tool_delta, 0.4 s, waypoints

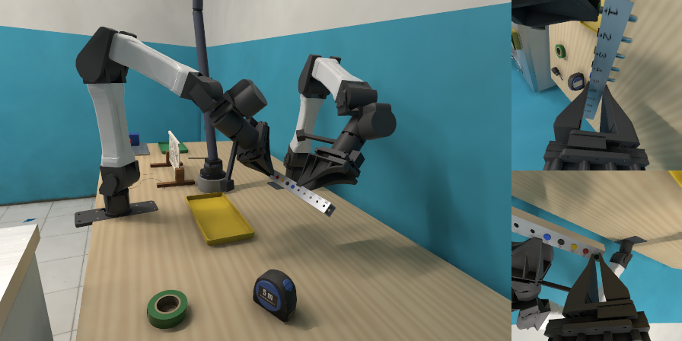R 52 234 670, 66 59 47, -75 44 50, 9. L 130 239 613, -52 75 -41, 63 66 42, 25. Camera 384, 2 33 94, 100 -8 0

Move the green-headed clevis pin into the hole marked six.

R500499445500500500491 L501498499501501499490
